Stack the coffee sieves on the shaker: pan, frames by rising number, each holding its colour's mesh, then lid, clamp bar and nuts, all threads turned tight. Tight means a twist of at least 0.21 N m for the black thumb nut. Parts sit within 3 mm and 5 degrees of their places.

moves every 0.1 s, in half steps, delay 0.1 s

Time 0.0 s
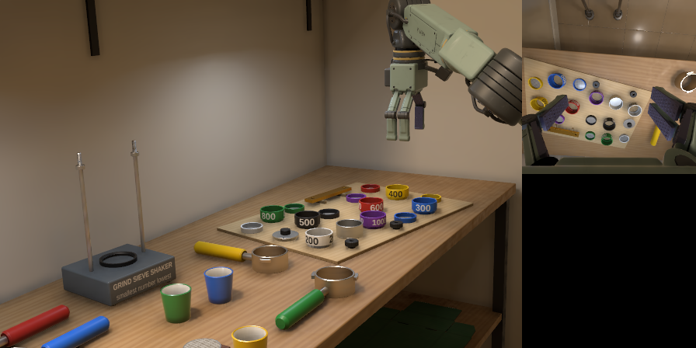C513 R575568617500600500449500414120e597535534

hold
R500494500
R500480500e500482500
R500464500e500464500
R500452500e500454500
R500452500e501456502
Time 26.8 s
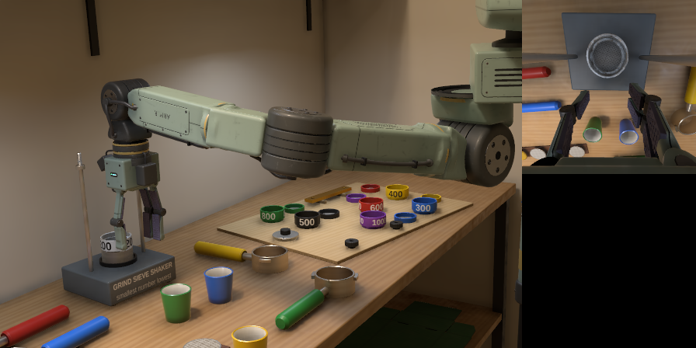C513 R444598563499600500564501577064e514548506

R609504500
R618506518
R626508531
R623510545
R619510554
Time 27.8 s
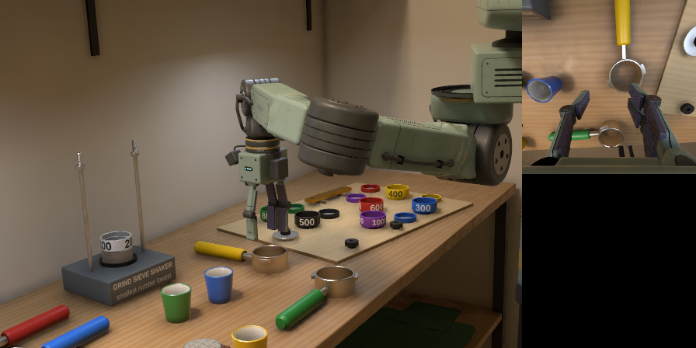C513 R503602581498600499564502577064e525543494

R604508584
R603508585
R603508585
R598510586
R600510589
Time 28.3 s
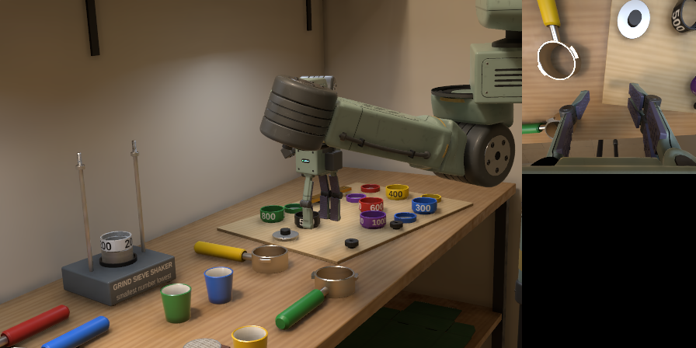C513 R529604602499600499564502577064e512537514

R596508589e459496641
R597508591e462522654
R594508591e479516655
R597508591e501496658
R590506588e518490646
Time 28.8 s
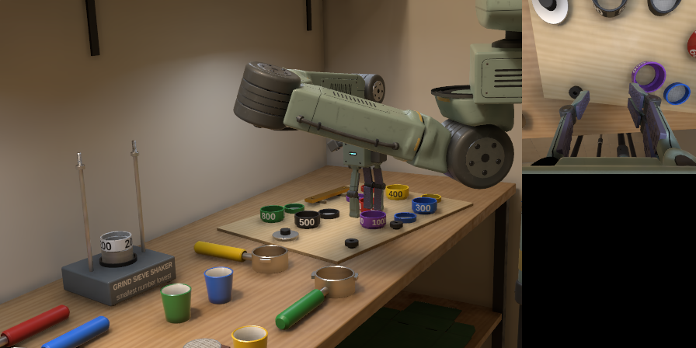C513 R555606626499600499564501577064e503535553

R585506584
R571506572
R558506558
R539504542
R525502527
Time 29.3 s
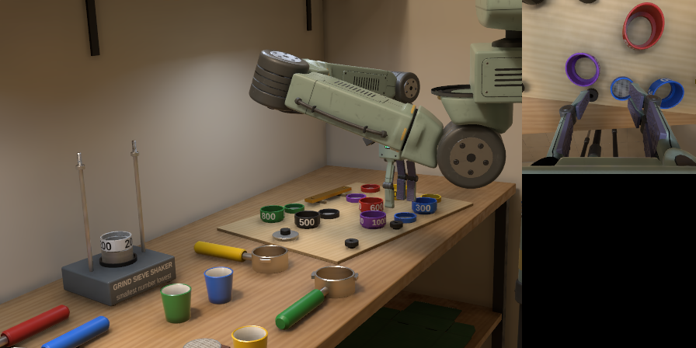C513 R576608645499600499564501577064e510533586

R513500513
hold
hold
hold
R500508500500508500500
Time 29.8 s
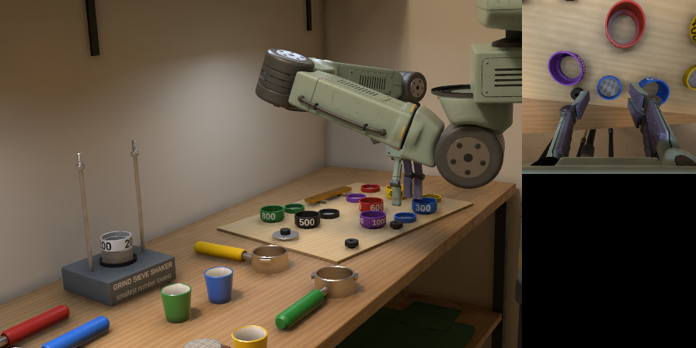C513 R579608649499600500564501577064e512533591

R500516500500518500500
R500526500500524500500
R500530500500526500500
R500528500500518500500
R500526500
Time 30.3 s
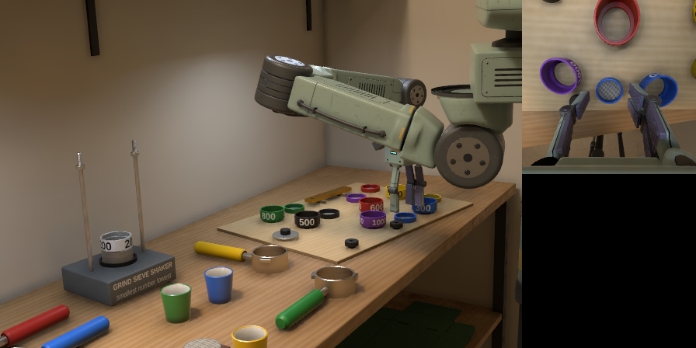C513 R579613649499600500575501566064e511537592

R500518500
R500510500
R499504498
R500502500500500500478
hold
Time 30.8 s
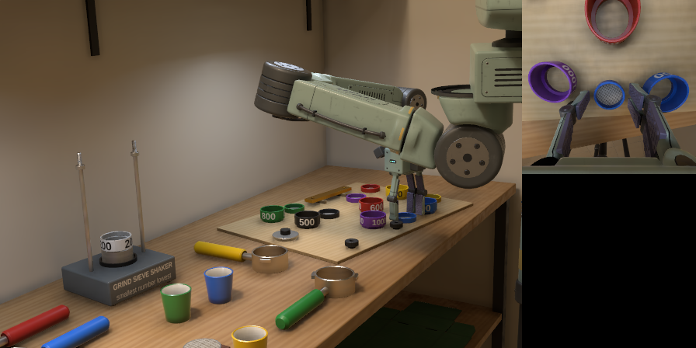C513 R579617649499600500577501564064e511539593

R500500500500498500500
hold
hold
hold
R500486500
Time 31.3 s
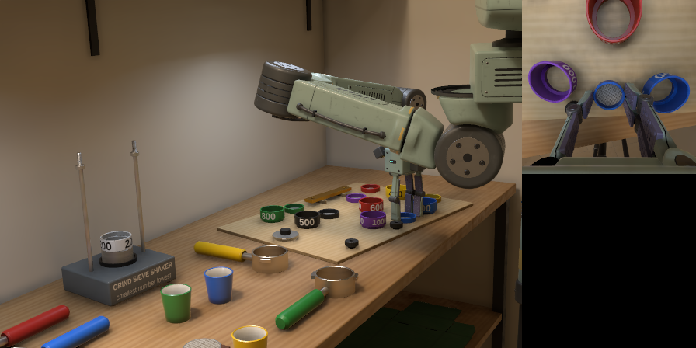C513 R579618649499600500577501564050e511539593

R501470502500500500491
R508456509
R519450519500498500500
R535462535500494500500
R546482549500490500500
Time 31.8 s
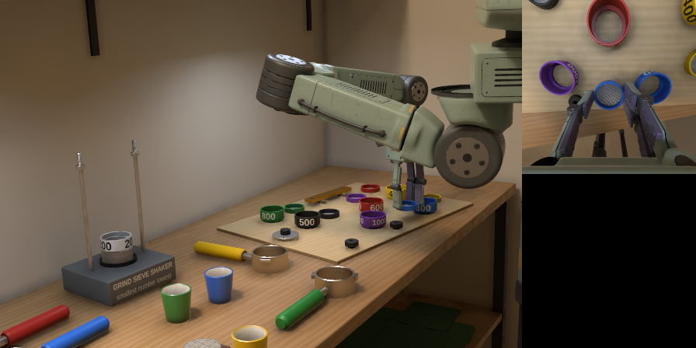C513 R581609651499600500576501565049e513535594

R550496552500490500500
R544500546502492499500
R532500534502494499500
R522500524
R509500511
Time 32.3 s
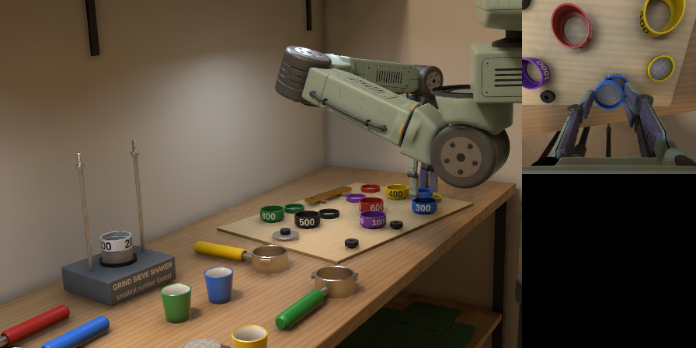C513 R592607662499600500571501570049e522534607

R504500502
hold
hold
R500506500
R500514500
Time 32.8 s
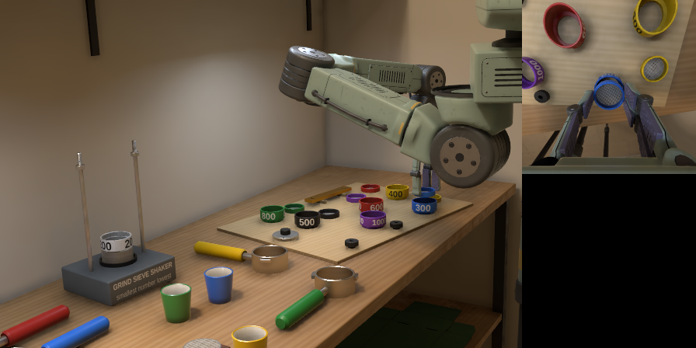C513 R594607664499600500571500570049e523534609

R500518500
R500518500
R500516500
R500512500e497512502
hold
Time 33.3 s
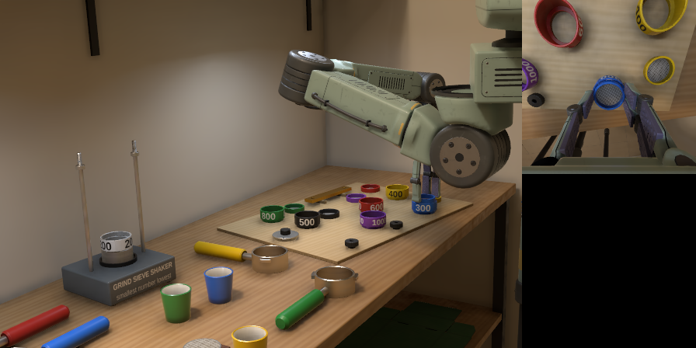C513 R594612664499600500571501570049e523536610

hold
hold
R500500500500500500520
hold
R500500500500498500500
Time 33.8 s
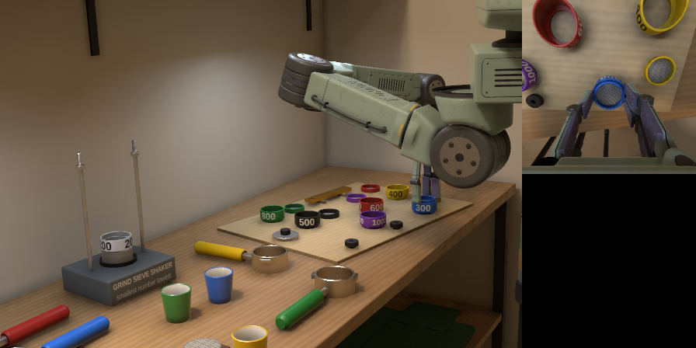C513 R594612664499600500571500570053e523537610

hold
hold
hold
R500510500500502500500
R500518500
R500520500
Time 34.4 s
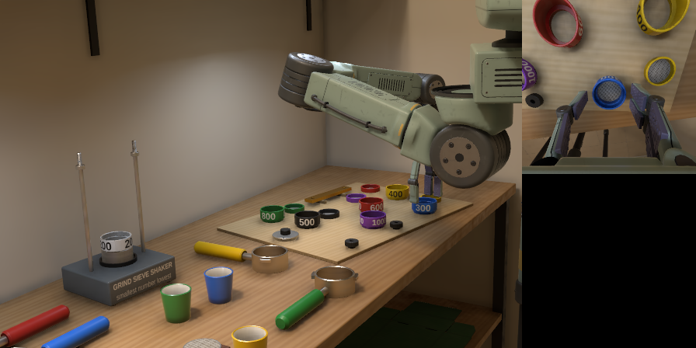C513 R594612664499600500571501571069e523537610

R500514500
hold
R500502500500500500480
R500500500
hold
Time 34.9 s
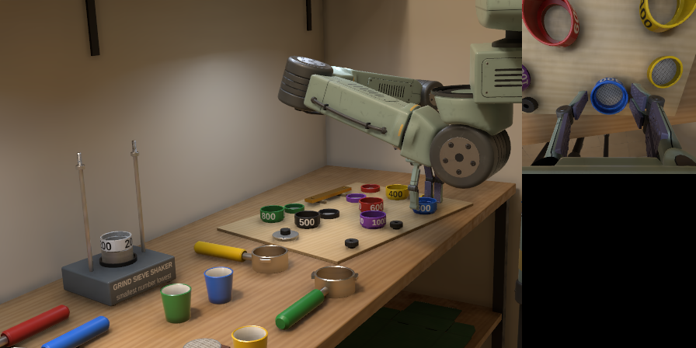C513 R594616664500600500571500570069e523538611

R500500500500498500500
hold
hold
R498486497500500500491
R491470493
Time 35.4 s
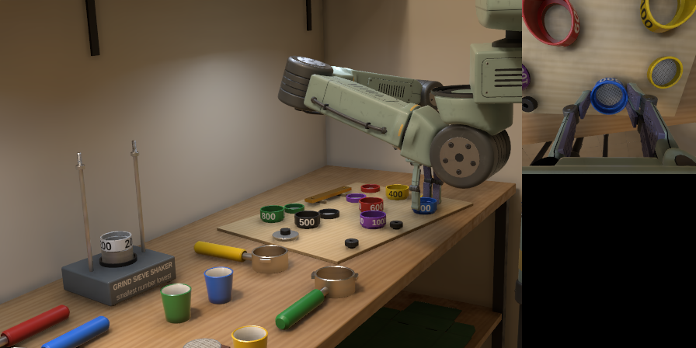C513 R594616664500600500570500571057e523538611

R473462479
R450464460
R426470439
R411478430
R402482422498498501500
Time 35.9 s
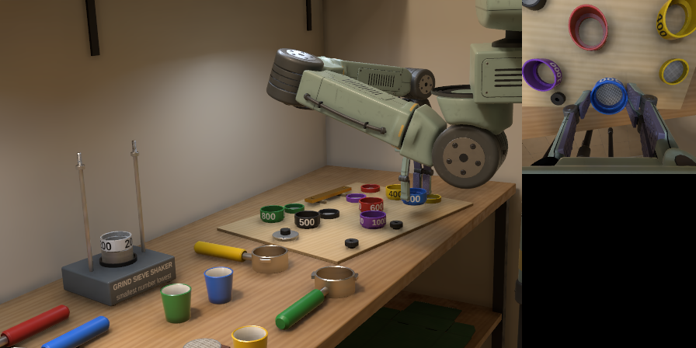C513 R584607656500600500570500571056e516534598

R400486420e452502373
R402488422498498501500e458510369
R402488422e470514364
R402486422498498501500
R402486422
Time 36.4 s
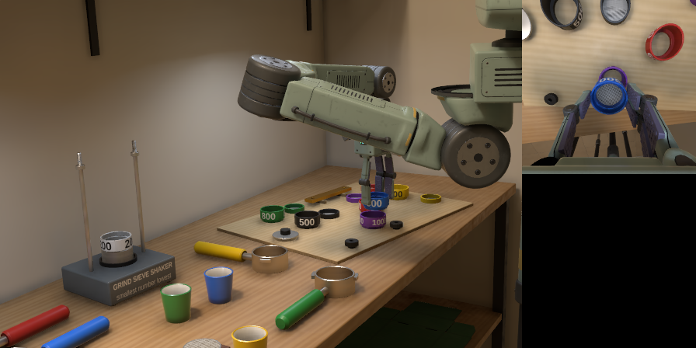C513 R558603635500600501569500572056e504535563

R399488421497498499500
R400488423497498499500
R400486423498496501500
R401486424
R398486424e531530400
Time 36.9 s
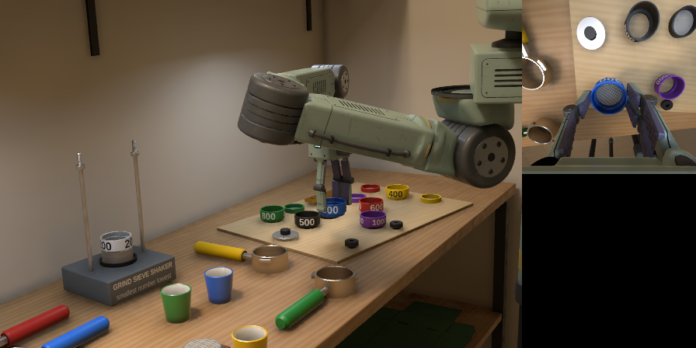C513 R532600615500600500568500573056e506539528

R397488422498498501500e534528409
R397488422
R398486424498498501500
R400486427501498502500
R400488427
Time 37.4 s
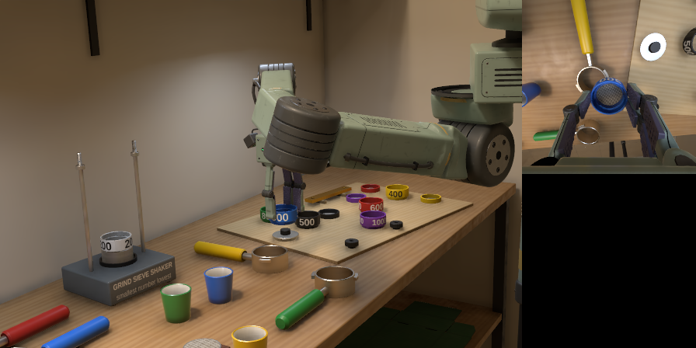C513 R506596594500600500567500575056e515545505

R397488426498498501500
R396486425
R397486426498498501500e522476482
R397486426e520472486
R396486432499498503500
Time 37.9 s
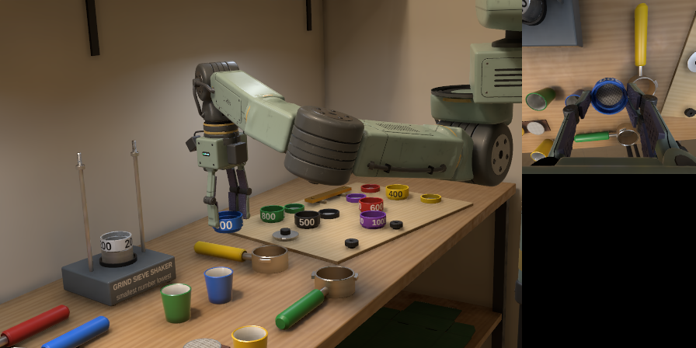C513 R479593574501600500565500576056e522546496

R393488438
R389490459
R390492484
R404494511
R423496527
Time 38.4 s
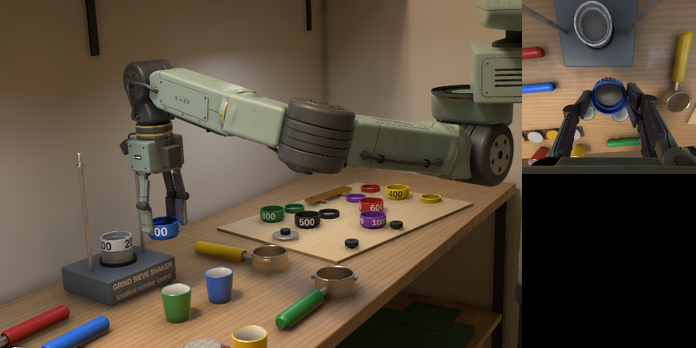C513 R451590561501600500565499576056e518544502

R437498535
R448500538
R454500539
R460500538
R468500533
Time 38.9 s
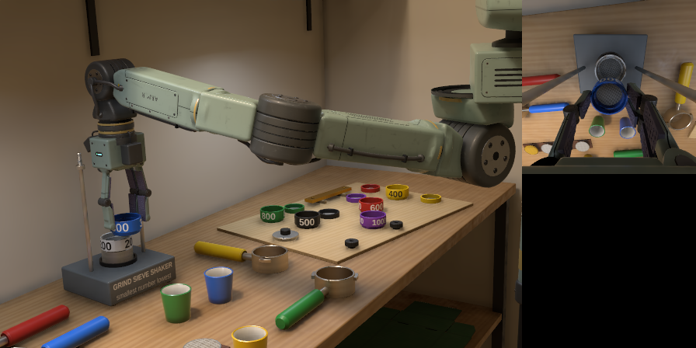C513 R435589568500600500565500576056e508544518

R477500523
R487500513
hold
hold
hold
